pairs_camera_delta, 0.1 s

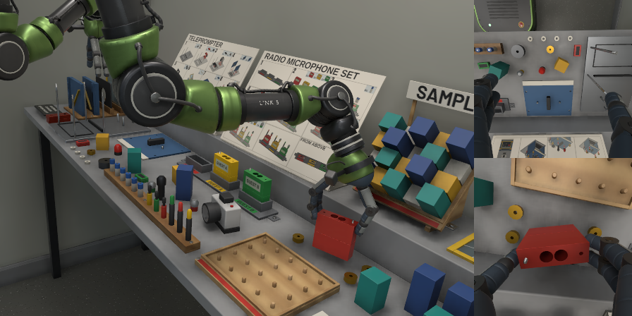R 206 124 848, -11 92 38, -79 -31 52, 74, tips 0 -45 145, 12 46 147, -12 46 147. L -421 -271 1247, -8 93 36, -52 -35 78, 126, tips 0 75 145, 12 -74 147, -12 -74 147. Base. Camera 501, 8 -93 -36

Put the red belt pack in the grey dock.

R: position x=-6 y=-58 z=-19 rotation rx=-0.3 ry=+2.8 rz=+1.1 grip=-15 thumb thumb_x=+0 thumb_y=+22 thumb_z=-3 index index_x=+0 index_y=-20 index_z=-2 middle middle_x=+0 middle_y=-19 middle_z=-2 | L: position x=+0 y=+0 z=+0 rotation rx=+0.0 ry=+0.0 rz=+0.0
